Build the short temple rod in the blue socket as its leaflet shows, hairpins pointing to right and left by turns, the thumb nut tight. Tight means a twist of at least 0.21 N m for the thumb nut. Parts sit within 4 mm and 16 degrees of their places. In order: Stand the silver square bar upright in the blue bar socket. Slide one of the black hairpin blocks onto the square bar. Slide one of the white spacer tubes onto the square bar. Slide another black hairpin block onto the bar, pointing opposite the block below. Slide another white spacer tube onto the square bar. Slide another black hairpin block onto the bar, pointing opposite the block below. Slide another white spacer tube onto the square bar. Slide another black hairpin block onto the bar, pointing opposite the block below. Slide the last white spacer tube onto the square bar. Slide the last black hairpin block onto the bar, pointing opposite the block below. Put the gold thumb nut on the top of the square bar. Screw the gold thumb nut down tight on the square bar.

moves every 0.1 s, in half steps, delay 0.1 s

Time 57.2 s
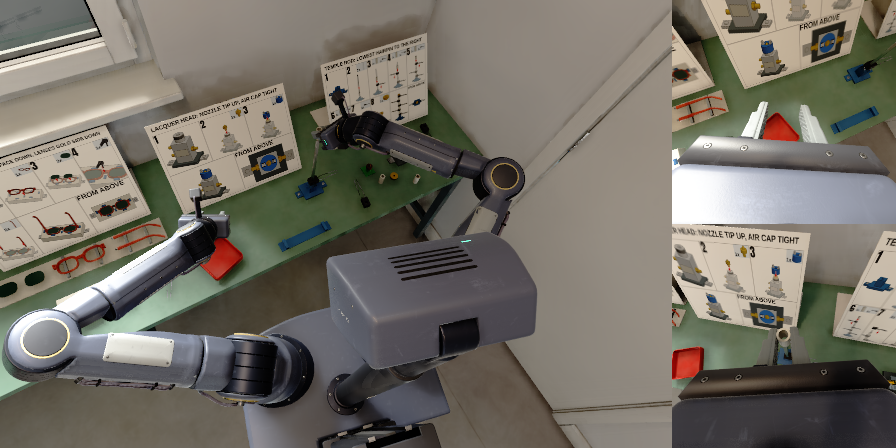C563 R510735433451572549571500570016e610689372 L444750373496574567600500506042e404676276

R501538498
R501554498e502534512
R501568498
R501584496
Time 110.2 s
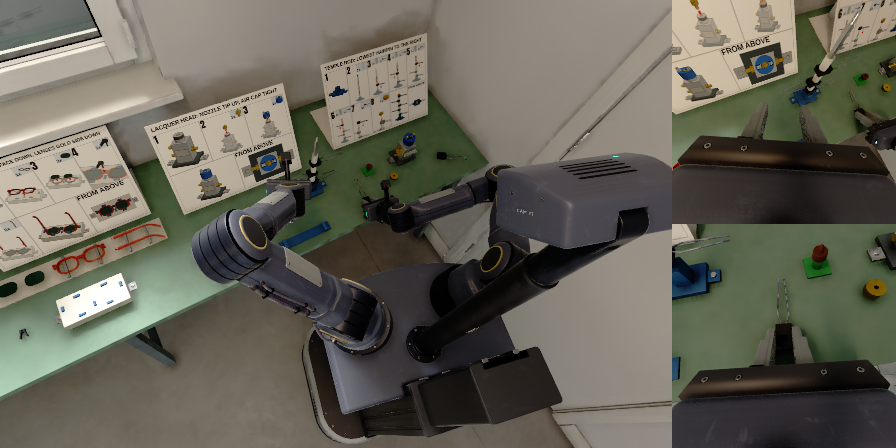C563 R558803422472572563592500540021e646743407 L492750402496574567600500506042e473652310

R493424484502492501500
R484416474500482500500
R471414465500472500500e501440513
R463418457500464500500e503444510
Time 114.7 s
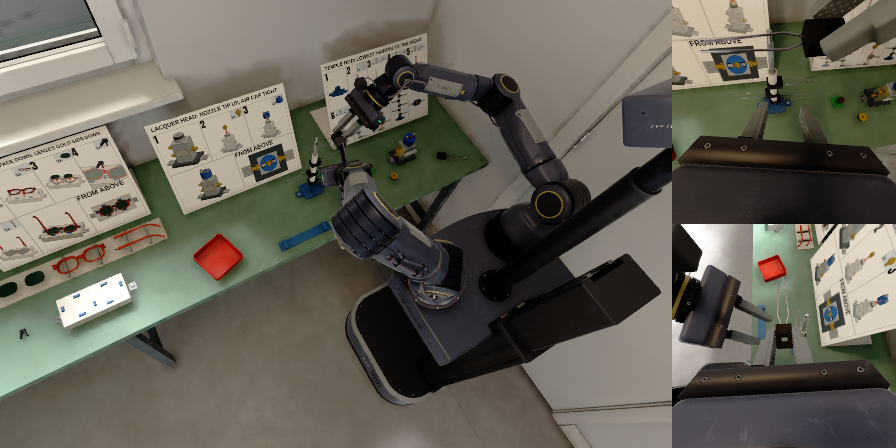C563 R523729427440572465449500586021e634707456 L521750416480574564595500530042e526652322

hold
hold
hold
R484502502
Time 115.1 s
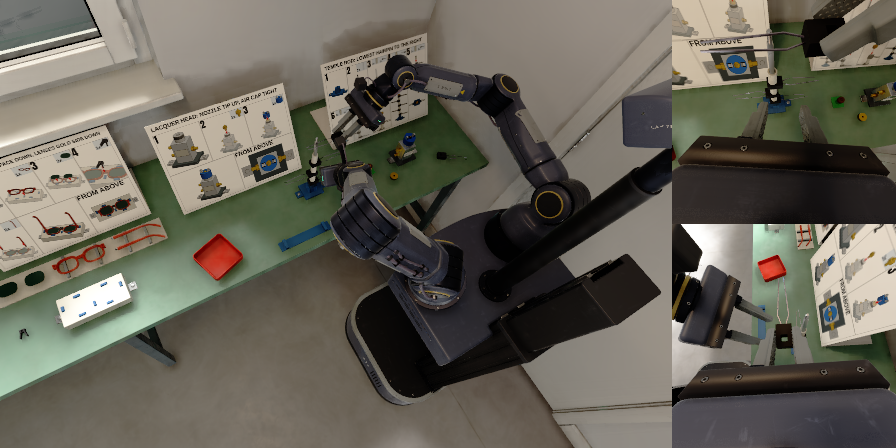C563 R523729428440572465449500586021e634707456 L521750416480574564595500530042e526652322

R463506507
R447508509
R444508510
R451512508
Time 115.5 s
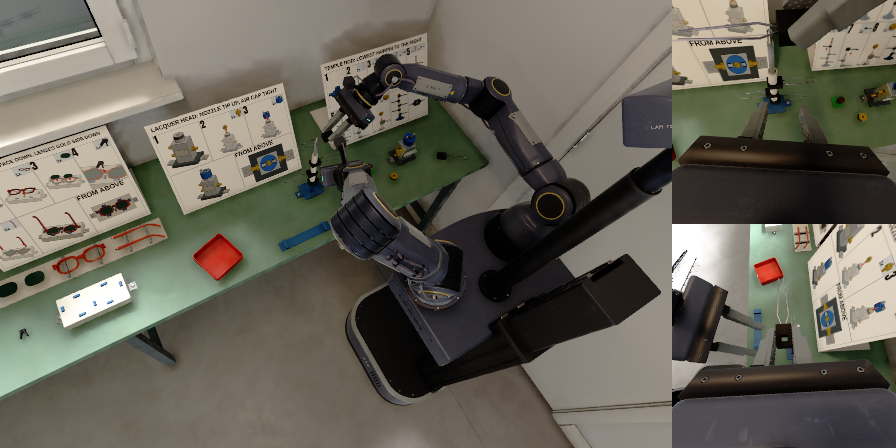C563 R514731429440572464449500586021e625708451 L521750416480574564595500530042e526652322

R463516507
R481516503
R494514500
R502508501
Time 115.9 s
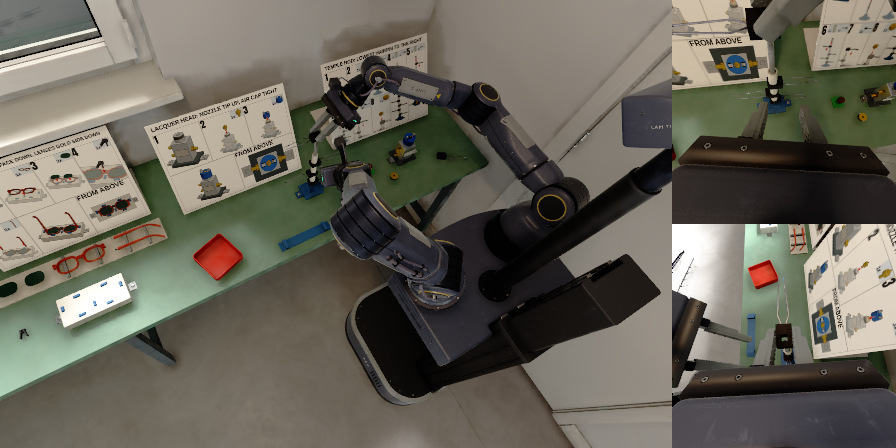C563 R508735430440572465449500586021e620709448 L521750416480574564595500530042e526652322

hold
hold
hold
R503512499
R503526499
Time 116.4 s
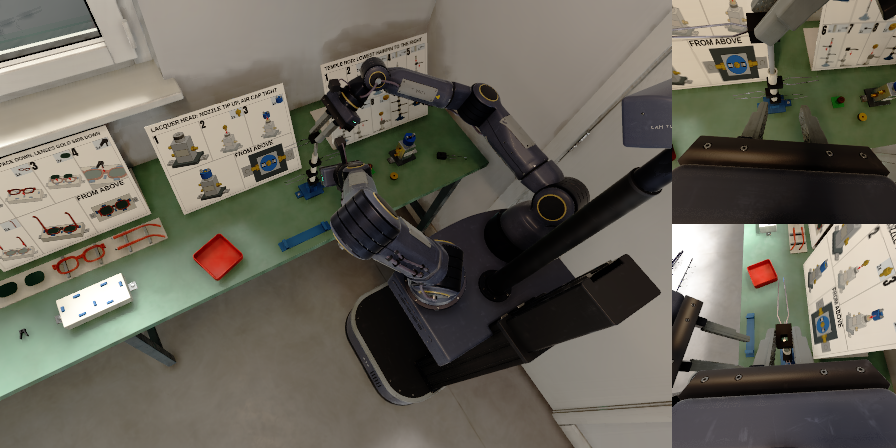C563 R508736430440572465449500586021e620710449 L521750416480574564595500530042e526652322

R504540500
R504546500
R504554500
R504560500
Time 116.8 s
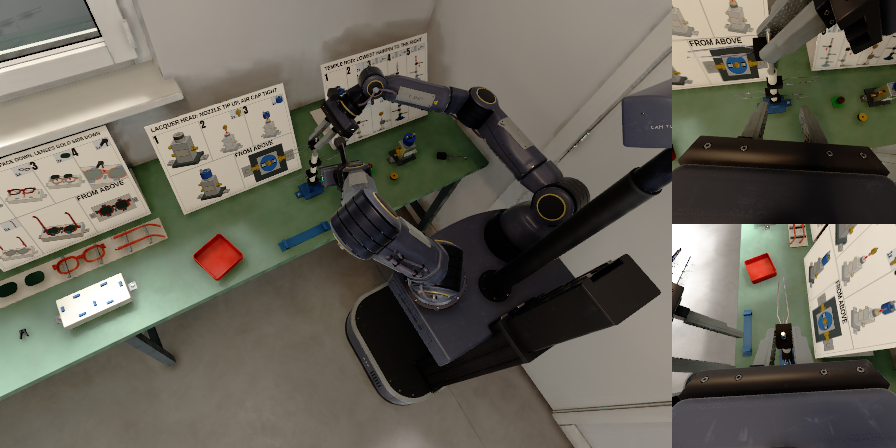C563 R508746430440572465449500586021e621715450 L521750416480574564595500530042e526652322

R503550499
R503534499500498500519
R502516501
R504506501500500500500
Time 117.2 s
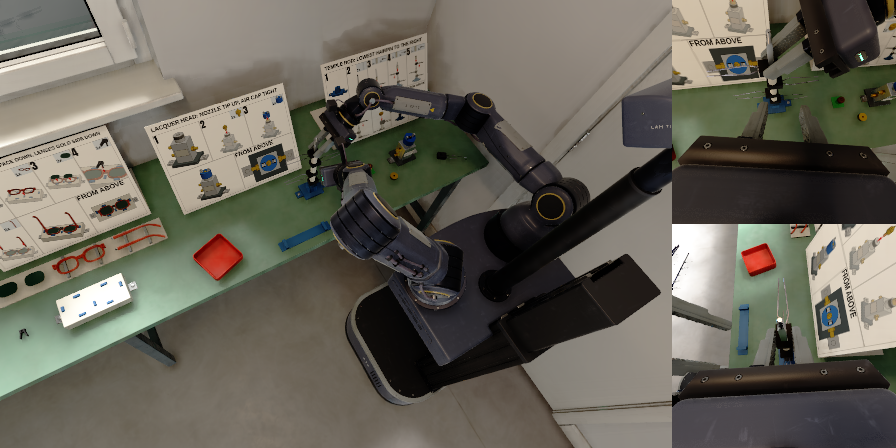C563 R508754430440572464449500586031e621720450 L521750416480574564595500530042e526652322

hold
hold
R503496499
hold
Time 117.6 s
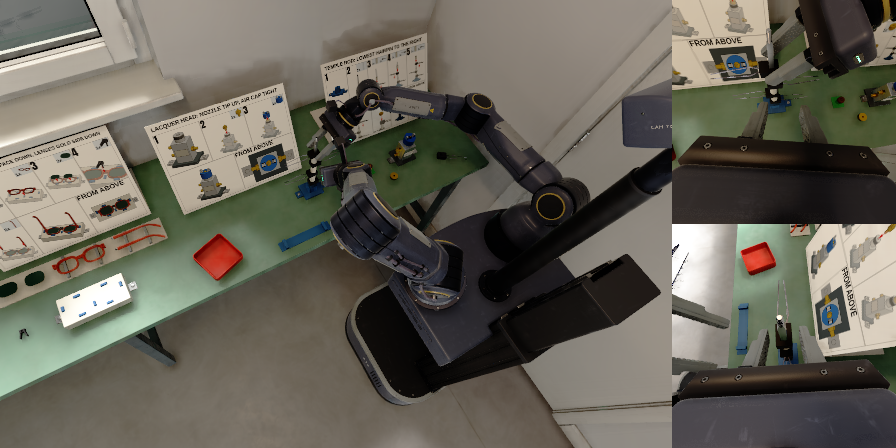C563 R508754431440572464449500586040e622720450 L521750416480574564595500530042e526652322

hold
hold
hold
R517490507 L503482499
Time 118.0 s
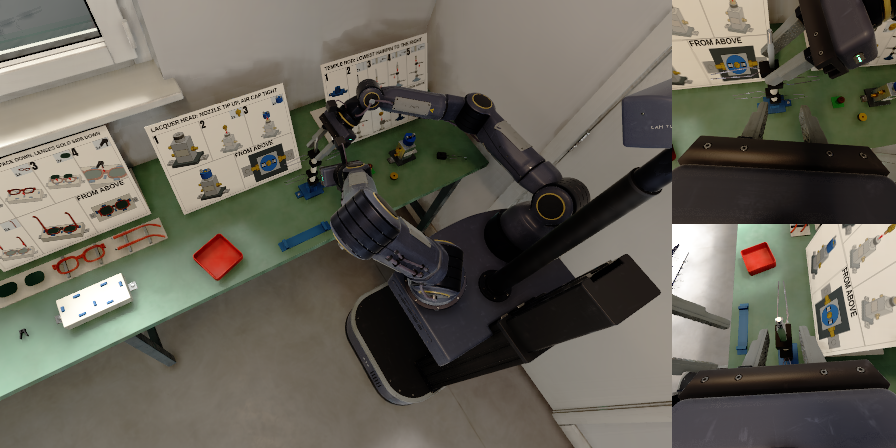C563 R508754430440572464449500586040e622720450 L521750416480574564595500530042e526652322

R529480514 L503466499
R536474519 L504454500
R531478515 L504454500
R527480513 L502452501
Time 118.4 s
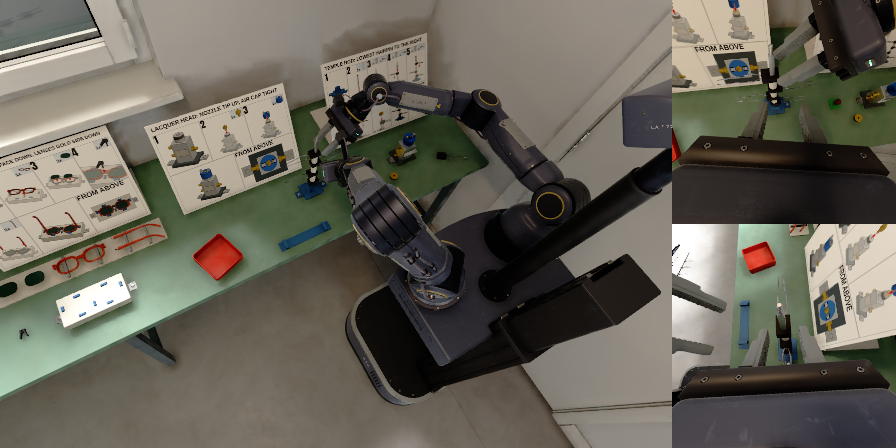C563 R514750434440572465449500586040e627718453 L521742416480574564595500530042e537644322

R534474518 L502448501
R544464524 L502446501e526490472
R553456528 L503446499e519496469
R555454529 L504454500
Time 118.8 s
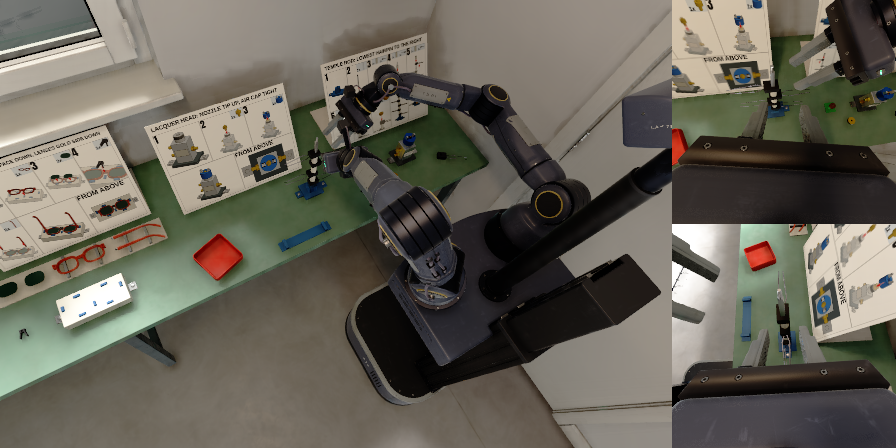C563 R522743439440572465449500586040e634715457 L521732416480574564595500530042e545641317

R553456528 L504464500
R544464524 L503478499
R530476516
R517488507
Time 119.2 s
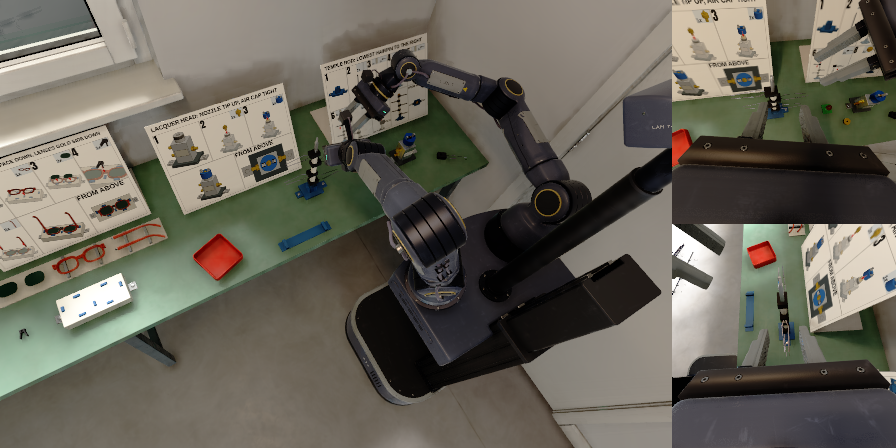C563 R531736444440572465449500586040e642712459 L521727416480574564595500530042e548640315

hold
hold
hold
R501498498
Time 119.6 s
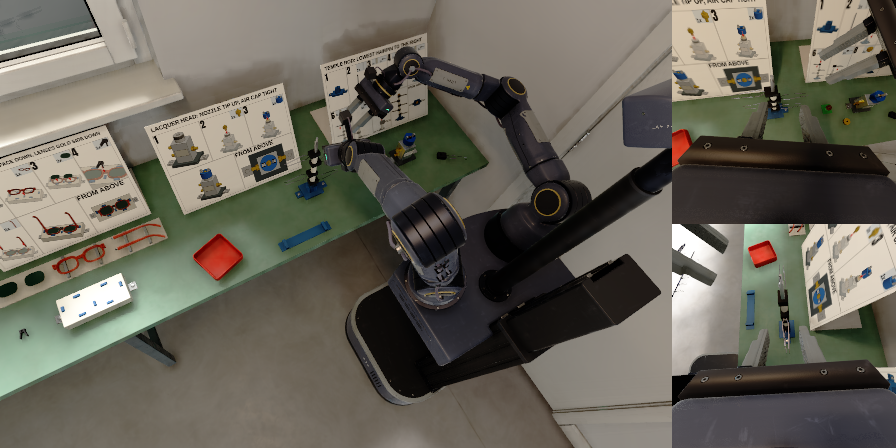C563 R531736444440572464449500586040e643712459 L521727416480574564595500530042e548640315

hold
R501496498 L505498498
hold
R501498498
hold
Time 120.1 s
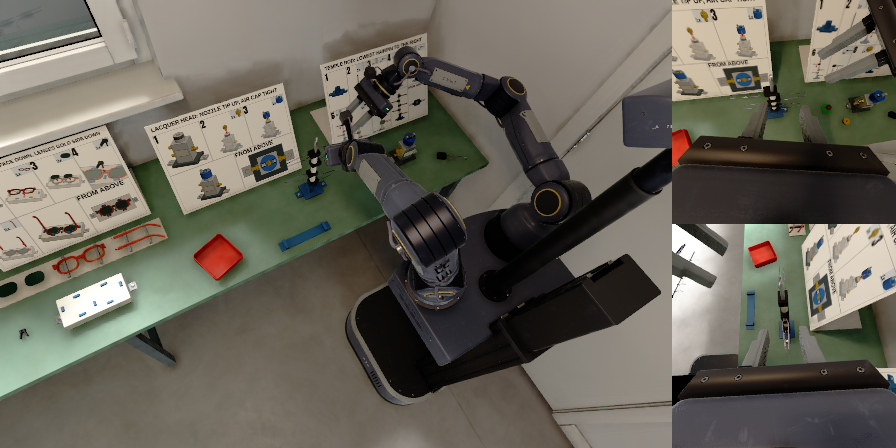C563 R531736444440572464449500586040e642712459 L522727416480574564595500530042e548640315

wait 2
R504502500504502500500
R506506502512502496500
R510512506520504493500
R515520510527504492500e512458498
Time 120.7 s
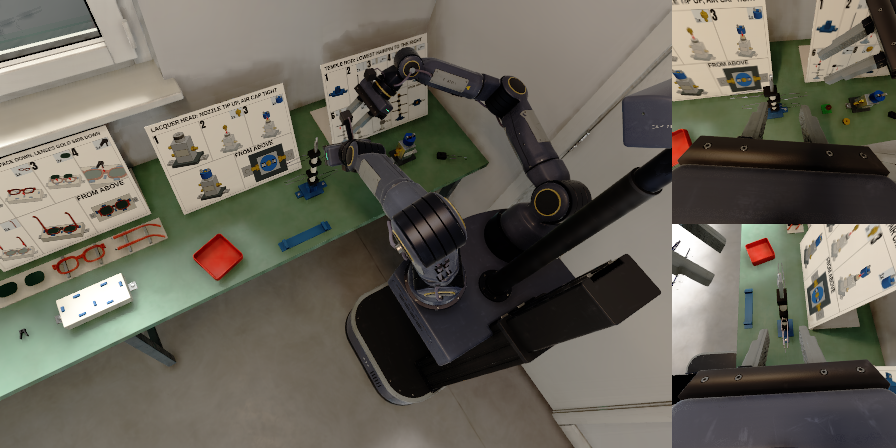C563 R532737444441575469450496586040e643709459 L522727416480574564595500530042e548640315

R522526520534506490500e517440496
R532528528539506488500e518430492
R541532538544508487500e524424488
R553534550546508486500e526416483
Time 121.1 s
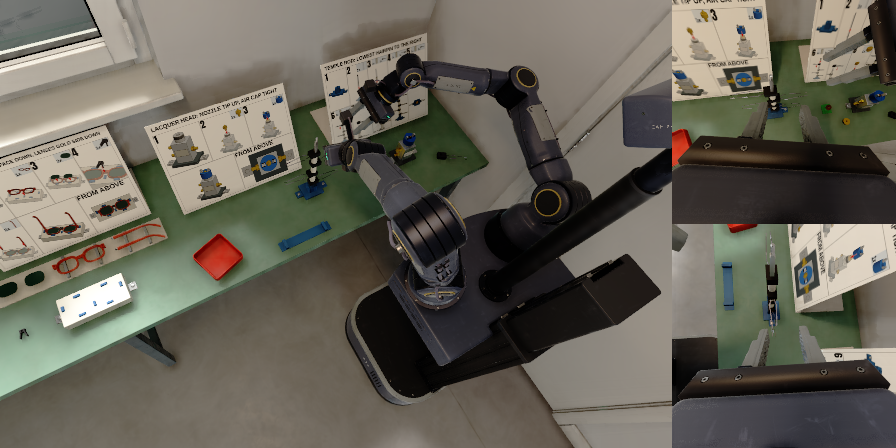C563 R536743449446584491452478585040e647696458 L522727416480574564595500530042e548640315

R569532560547508485500e529410475
R583528568547508485500e532408470
R598524574545510484500e536410463
R613518578543510485500e539410456
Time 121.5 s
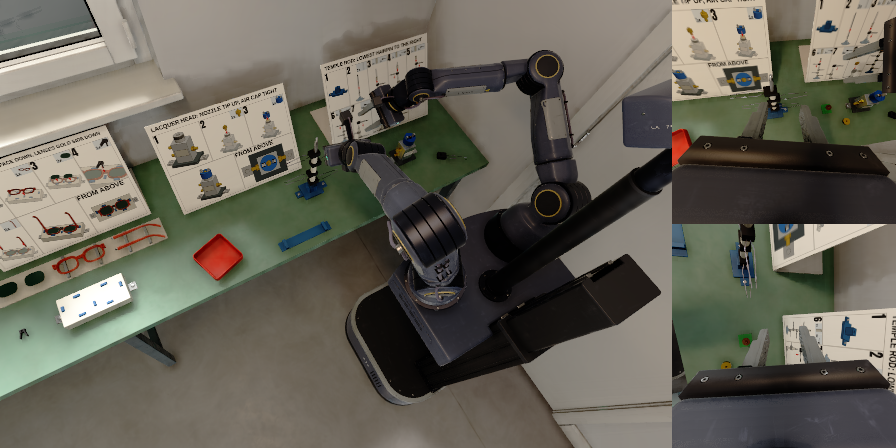C563 R551750462455586523454456577040e654677452 L522727416480574564595500530042e548640315

R625512576536510484500e540414449
R633504571532510485500e541420447
R638500564526510484500e539428445
R636496553520512487500e538438444
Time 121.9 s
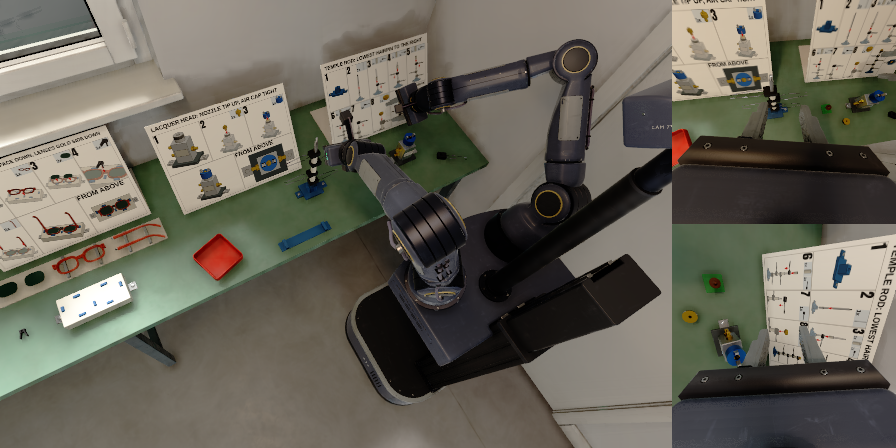C563 R576752478467581547454442567040e663660441 L522727416480574564595500530042e548640315

R629494539515512489500e534448447
R617492526510512491500e532456453
R603492518507510492500e528464457
R586494511505510493500e521474463
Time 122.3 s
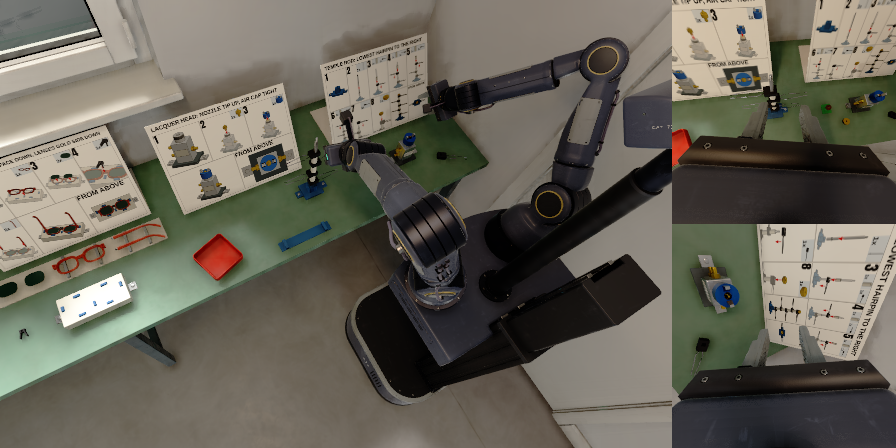C563 R602751485477578558455439565040e670650431 L522727416480574564595500530042e548640315

R565496505503508497500e515482474
R540496501e509488484
R520496499501502498500e503494493
hold
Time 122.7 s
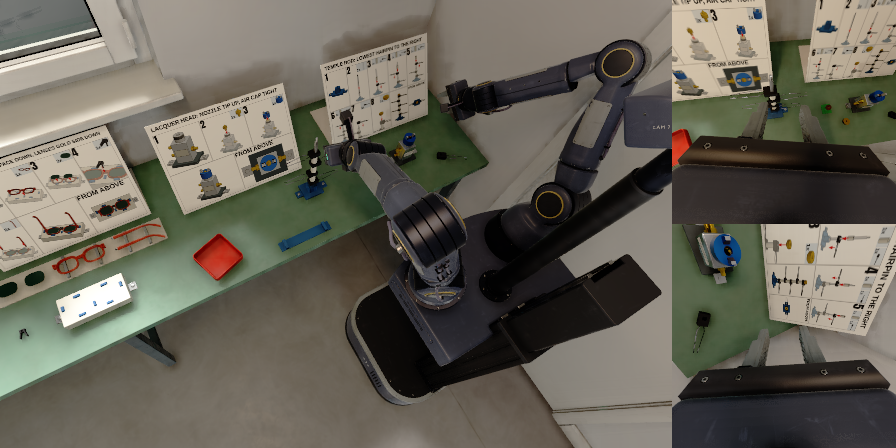C563 R613750487480577560456438565040e672647426 L522727416480574564595500530042e548640315

hold
hold
B501501500
B505506500
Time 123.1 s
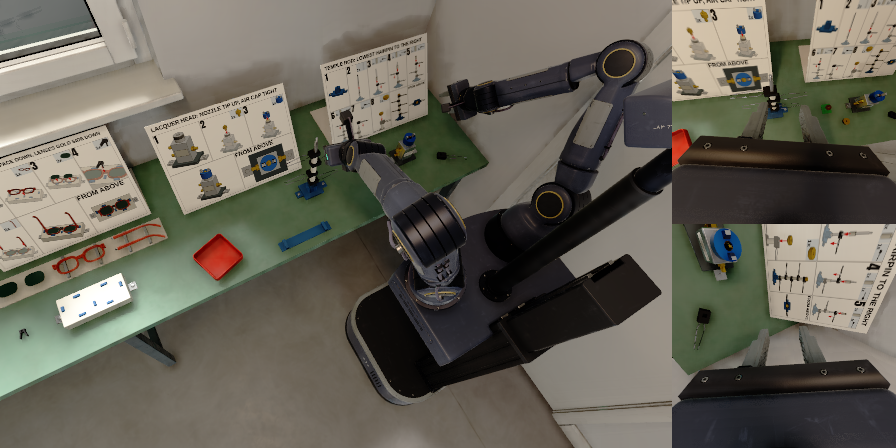C563 R613750487481578560456439566040e672647426 L522727416480574564595500530042e548640315

B512516500
B520527501
R494500500 B528537501
B534544501
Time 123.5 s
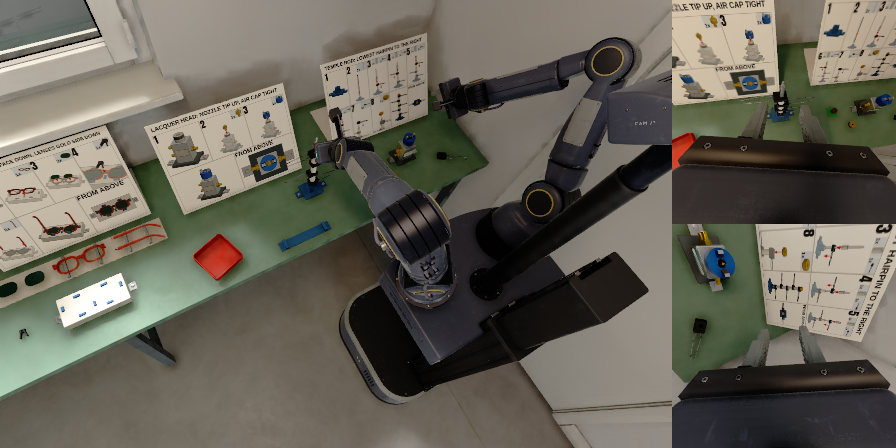C563 R601750488481578560456439565040e660648428 L510727418480574564595500530042e536640317

B538550501
B540553502
B539553502
B537550501
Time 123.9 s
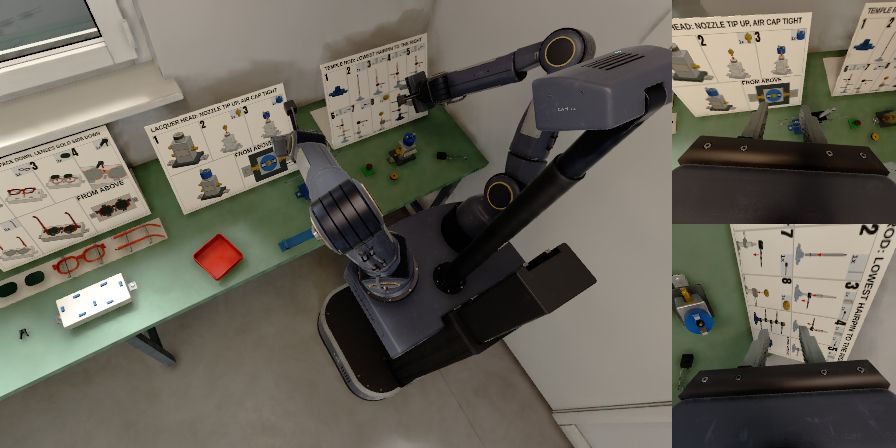C563 R574750492481578560455439565040e634648432 L483727421480574564595500531042e510640320

B534546501
R503498497 B529538501
B522529501
B513517501
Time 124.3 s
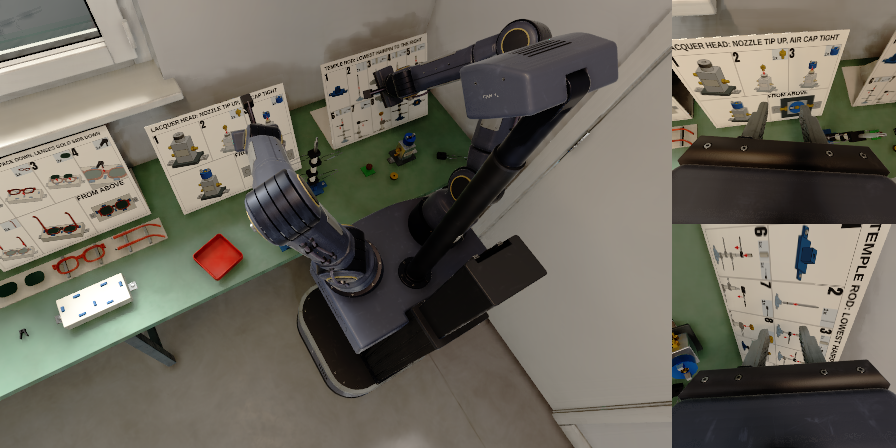C563 R553750494481578560455439565040e613647434 L462727423480574564595500531042e490640322

hold
hold
hold
hold
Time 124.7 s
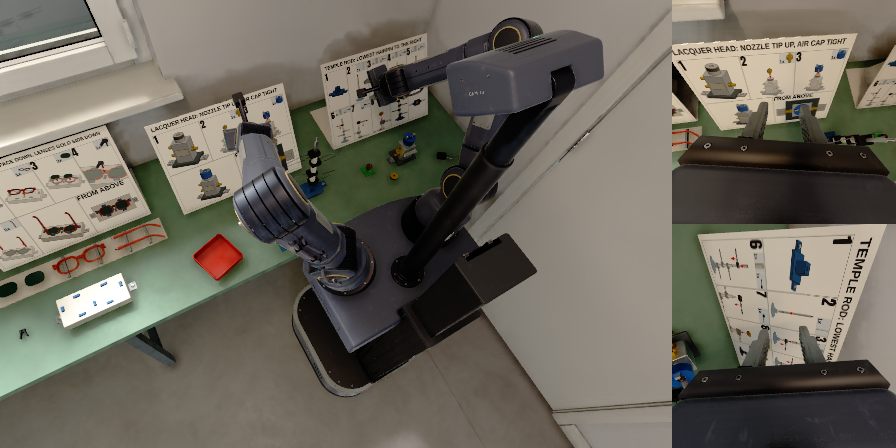C563 R552750494481578560455439565040e611647435 L462727423479574564595500531042e488640322

hold
hold
hold
R520504508
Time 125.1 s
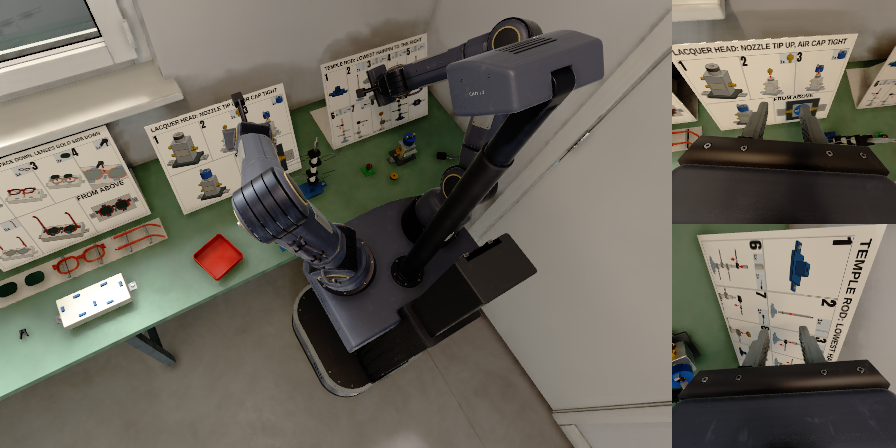C563 R552750494481578560455439565040e611647435 L461727423479574564595500531042e488640322

R543512522
R567520538
R581524545
R591526552
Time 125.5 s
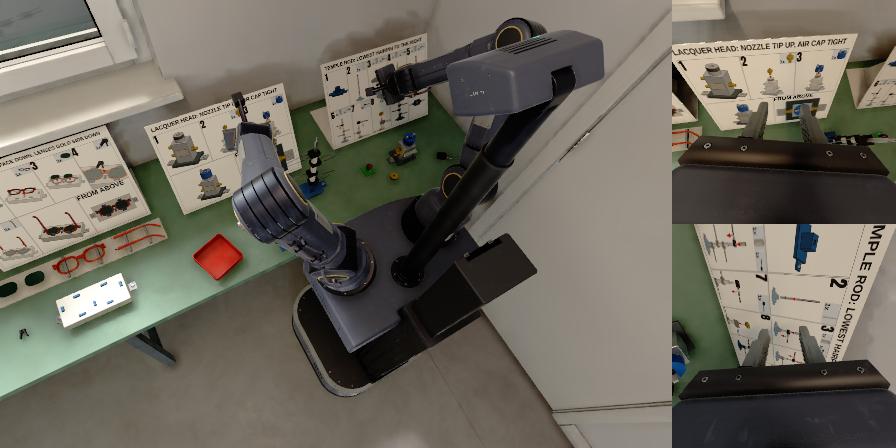C563 R563754501481578560455439565040e616649436 L461727423479574564595500531042e488640322

R594528551
R596528551
R596528551
R593528553
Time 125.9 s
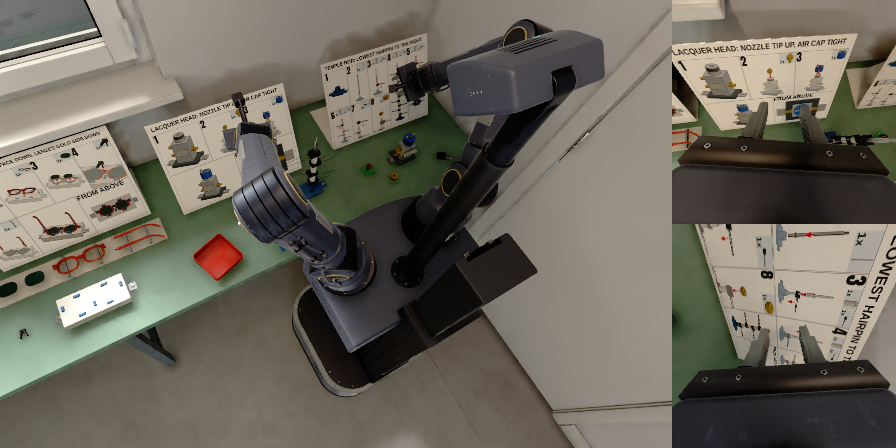C563 R582760512481578560455439565040e623652439 L461727423479574564595500531042e488640322

R593528553
R593528553
R594528551
R594526551
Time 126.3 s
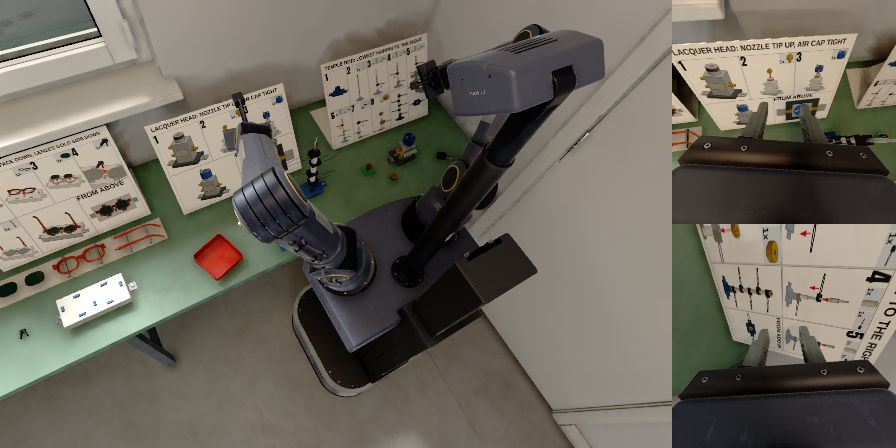C563 R602766523481578560455439565040e632659443 L461727423479574564595500531042e488640322

R593526553
R589526551
R581524545
R564518534
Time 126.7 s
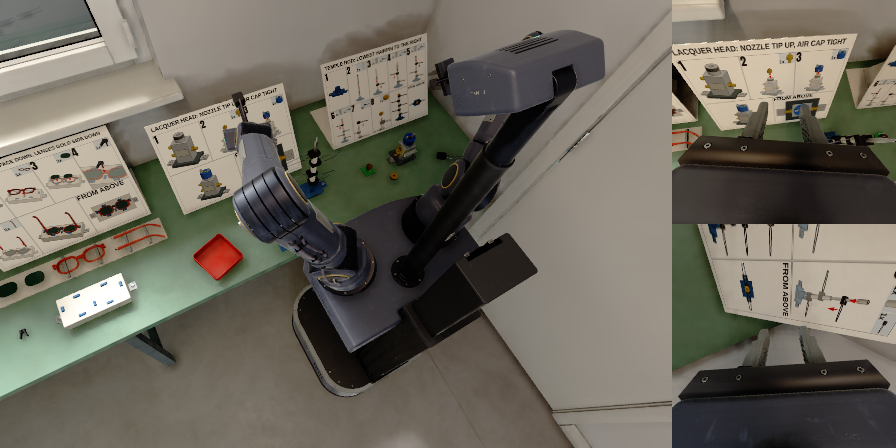C563 R620772534480578560455439565040e637667448 L461727423479574564595500531042e488640322

R547512523
R522504511
R507500503
hold
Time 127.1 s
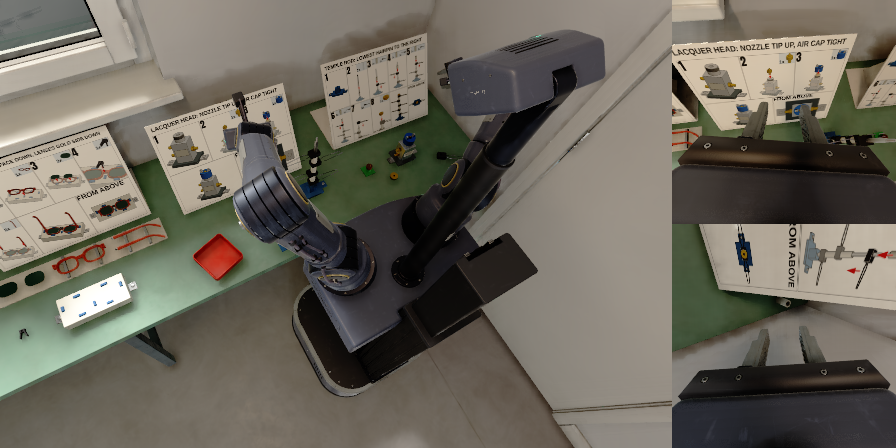C563 R626774538480578560455439565040e639670449 L461727423479574564595500531042e488640322

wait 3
R499496497
R497496497
hold
hold
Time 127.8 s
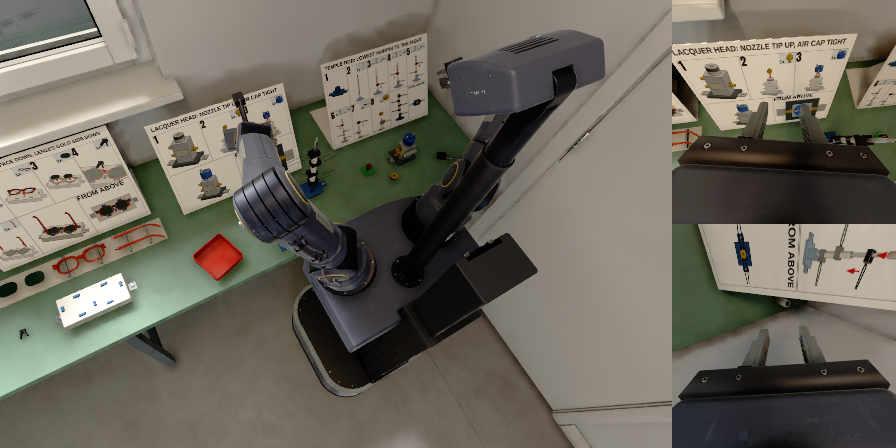C563 R626774537481578560455439565040e639670449 L461727423479574564595500531042e488640322

hold
R498510506496492499500
R494524515493486497503
R488534523491482496500
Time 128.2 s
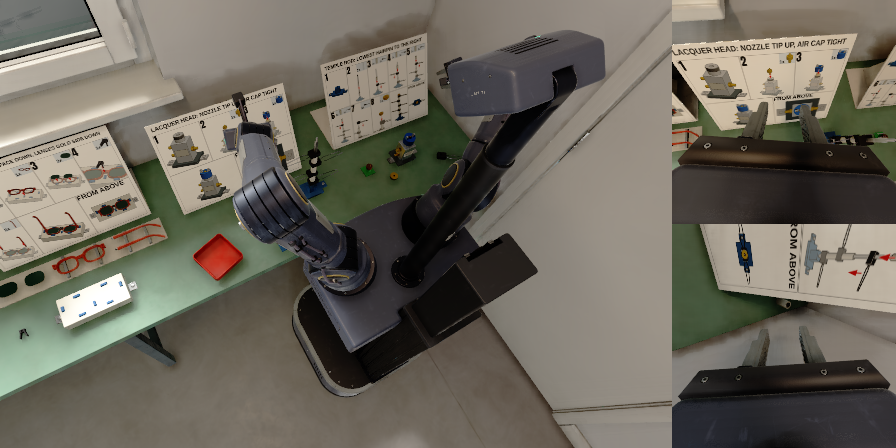C563 R625776539478579557452441564040e637672452 L461727423479574564595500531042e488640322

R487538527493484495500
R485542531
R483544532498496499496
R483546532
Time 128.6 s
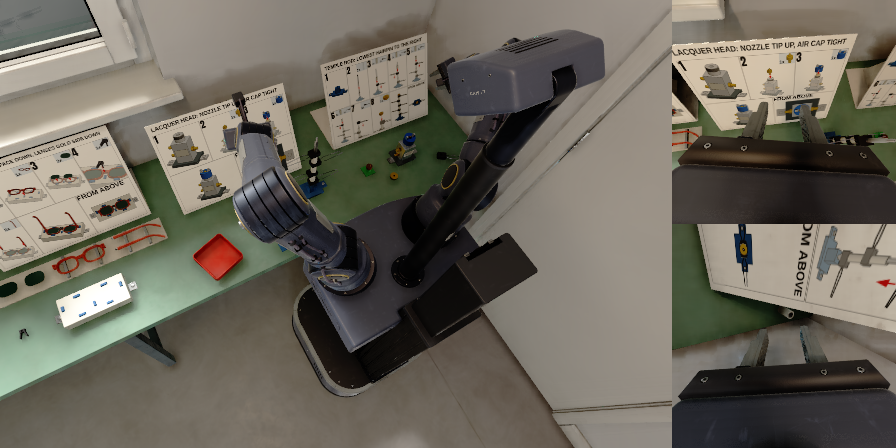C563 R622785545476582552446444562043e632682459 L461727423479574564595500531042e488640322

R485544533
R487536527
R488530523
R491524518
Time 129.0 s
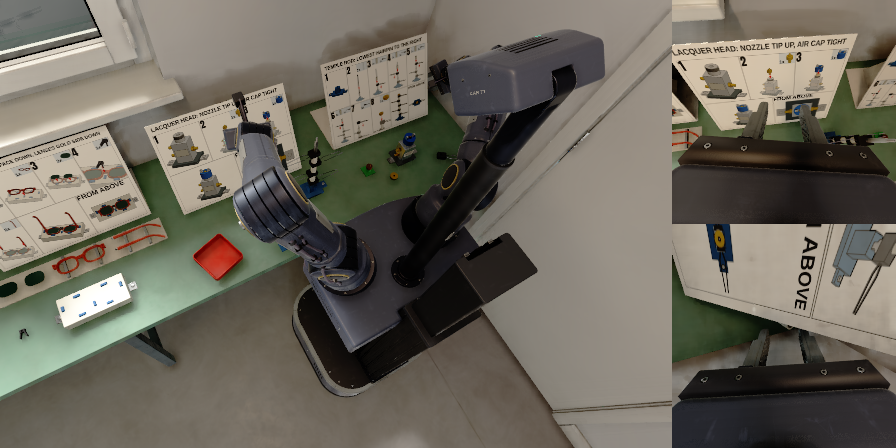C563 R619794552476582552445444562039e629691464 L461727423479574564595500531042e488640322

R492522514
R494518515
R494518515
R492520514
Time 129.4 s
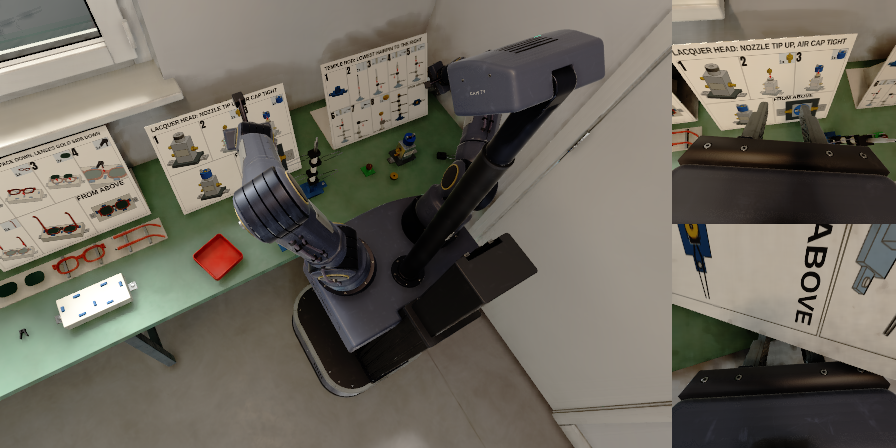C563 R618798555476582552445444562039e626697467 L461727423479574564595500531042e488640322

R490520513
R492518514
R493514512
R498508506
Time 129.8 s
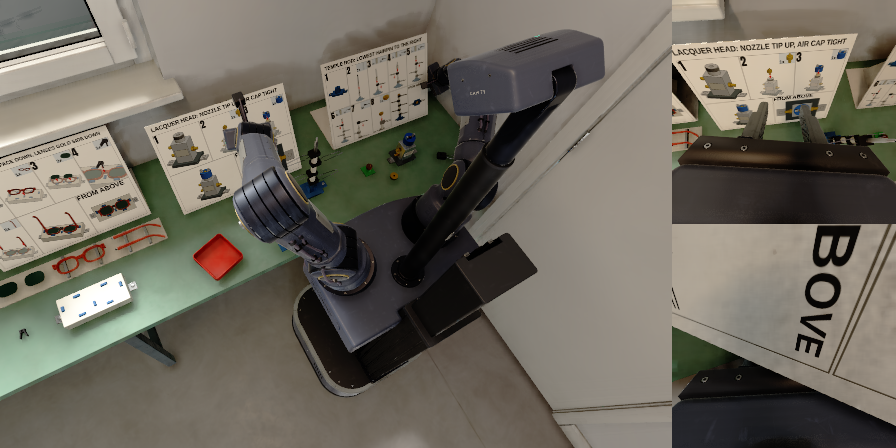C563 R616802558476582552445444562039e624703468 L461727423479574564595500531042e488640322

hold
hold
hold
R498498499502500501461
hold
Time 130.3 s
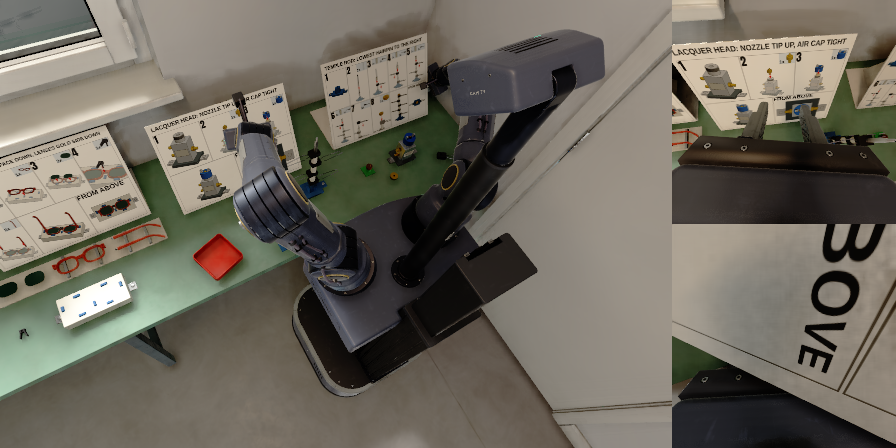C563 R616803559476582552445444562039e624704468 L461727423479574564595500531042e488640322

hold
hold
hold
hold
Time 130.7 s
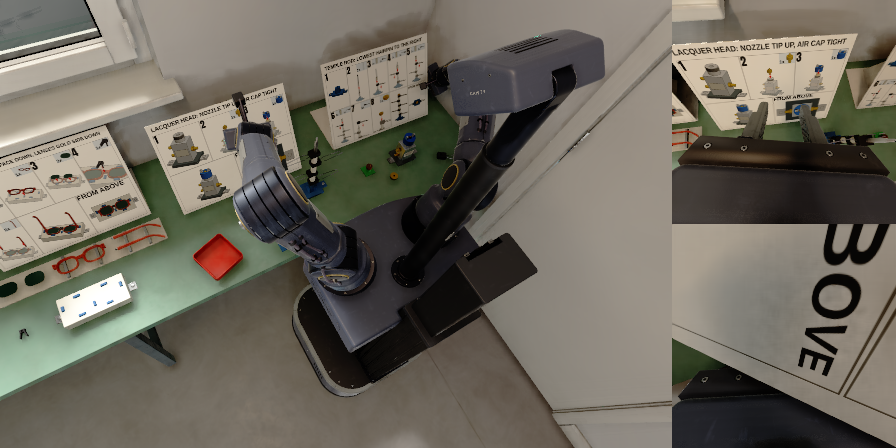C563 R616803559475581553446444562016e625704468 L461727423479574564595500531042e488640322

hold
hold
R503488493
R506478485
R509470482
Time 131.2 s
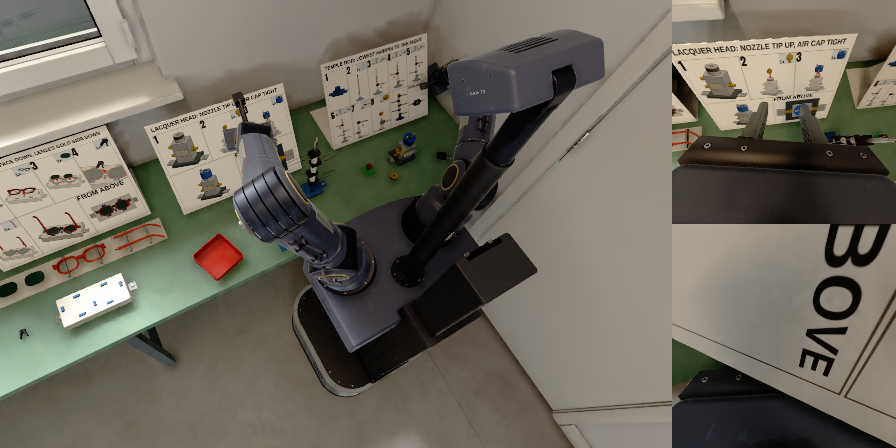C563 R616802558475581553446443562016e626701468 L461727423479574564595500531042e488640322

R509470478
R511466472e503456488
R513462468e505454487
R513460468e511454483
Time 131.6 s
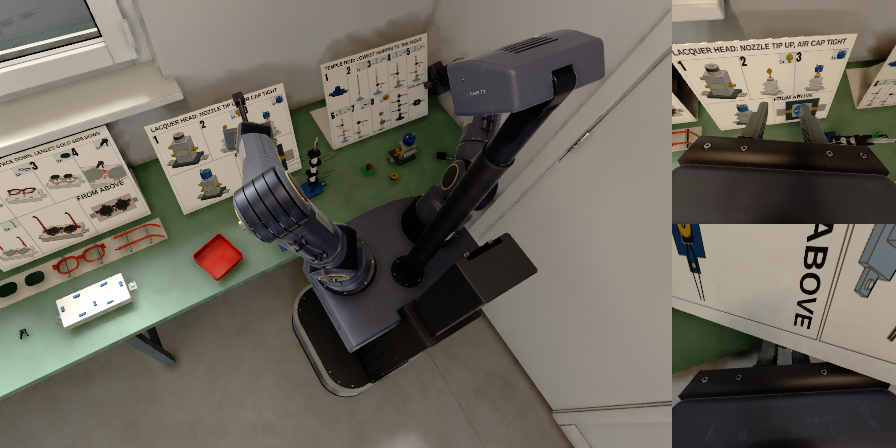C563 R618796553476581553446443562016e627693465 L461727423479574564595500531042e488640322

R515458467e515452478
R517452464e517448474
R518446460e520442467
R518442455e518442466
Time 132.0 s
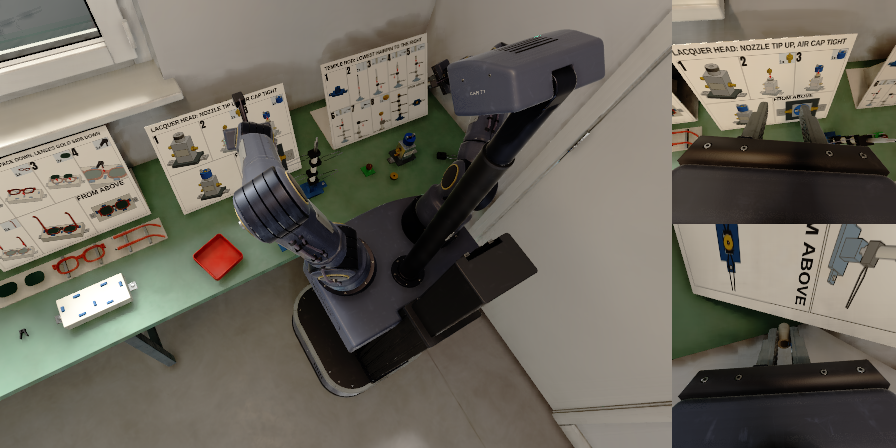C563 R621787547476581553446443562016e631682460 L461727423479574564595500531042e488640322

R517444457e512444464
R514452465498500499500e508454469
R511464472e505466476
R507478483e503482486
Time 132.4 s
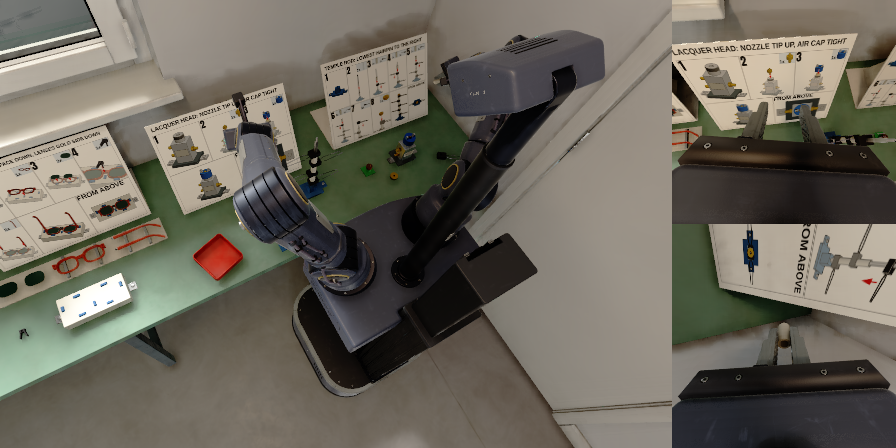C563 R625776539476582552445444562016e634672453 L461727423479574564595500531042e488640322

Re500494496
hold
hold
R486486486501492498500
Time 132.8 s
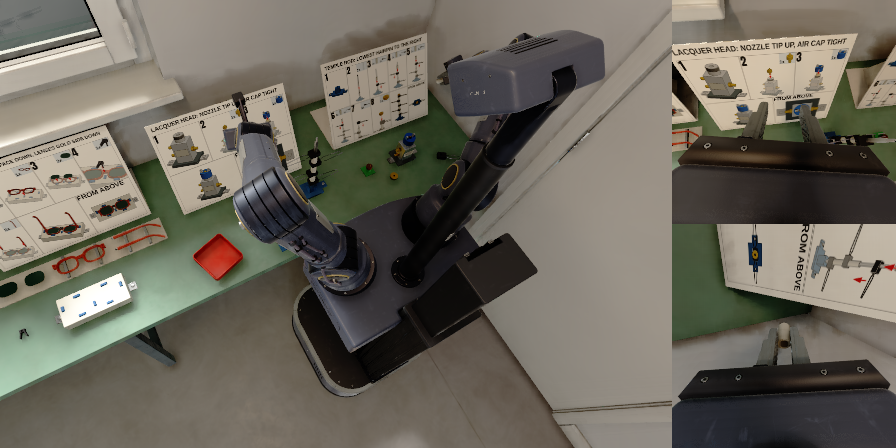C563 R625775538476582552445444563016e634671452 L461727423479574564595500531042e488640322

R470470473502482494500
R454450460506472491500
R444442452504466489500
R437438447504462489500
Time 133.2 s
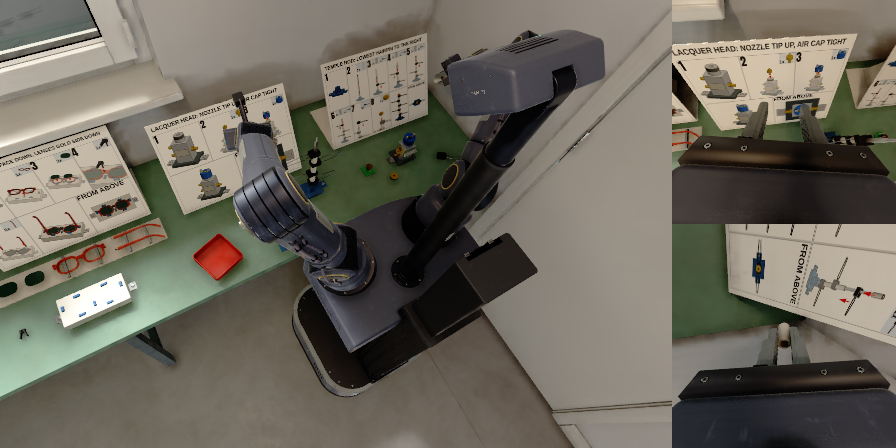C563 R619768532472582551435445553016e633663446 L461727423479574564595500531042e488640322

R435438446503462488500
R435436446504460489500
R436436444504462489500
R436434444504460489500
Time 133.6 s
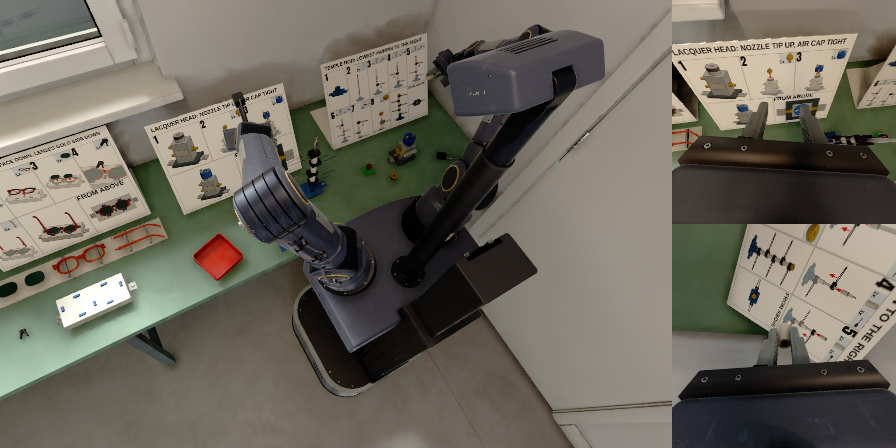C563 R606755521466583545419450531016e629652436 L461727423479574564595500531042e488640322

R436436444503462488500
R438438445503462488500
R438438445504462489500
R437436442504460489500
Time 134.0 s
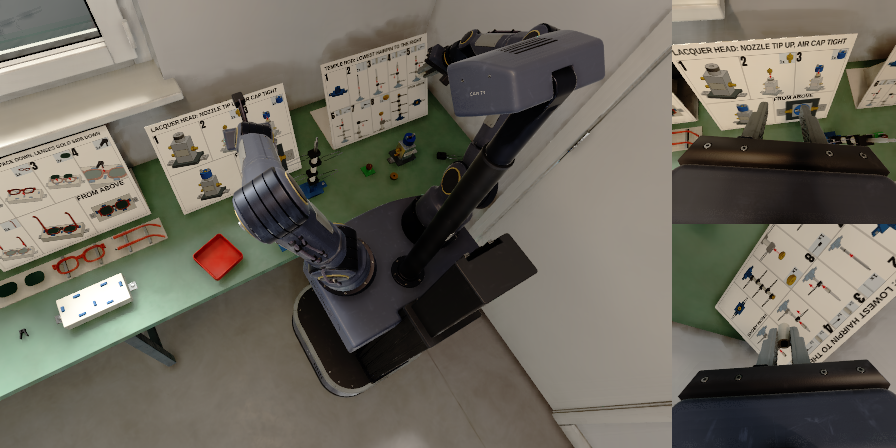C563 R593743510462585537410457506016e627645426 L461727423479574564595500531042e488640322

R437434442504460489500
R440438446503460488500
R440436446504460489500
R438438445504462489500
